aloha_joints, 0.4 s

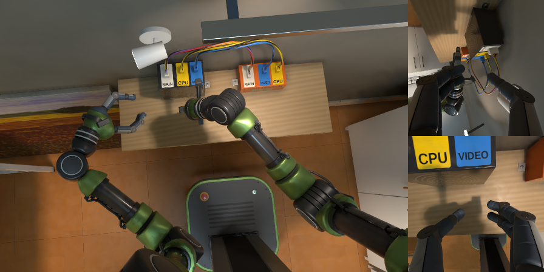R joints -38 9 92 26 -67 118, 482 124 948, 26 0 -97, 4 -100 1, 39, tips 0 -29 145, 12 28 146, -12 28 146. L joints 46 -9 110 76 -72 160, 468 307 1070, 43 -75 -50, 90 30 33, 40, tips 0 29 146, 12 -28 146, -12 -28 146. Torso joints 762. Base. Camera 253 127 1952, 13 -1 -99, -9 -100 0
[0.799, -0.152, 1.923, 1.319, -1.250, 2.797, 0.32, 0.000, 0.029, 0.146, 0.012, -0.028, 0.146, -0.012, -0.028, 0.146, -0.669, 0.156, 1.600, 0.448, -1.169, 2.052, 0.31, 0.000, -0.029, 0.145, 0.012, 0.028, 0.146, -0.012, 0.028, 0.146, 0.762, 0.000, 0.000, 0.000]

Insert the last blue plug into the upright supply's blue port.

[0.820, -0.148, 1.922, 1.323, -1.273, 2.794, 0.32, 0.000, 0.029, 0.146, 0.012, -0.028, 0.146, -0.012, -0.028, 0.146, -0.758, 0.038, 1.727, 0.404, -1.154, 2.153, 0.31, 0.000, -0.029, 0.145, 0.012, 0.028, 0.146, -0.012, 0.028, 0.146, 0.762, 0.000, 0.000, 0.000]
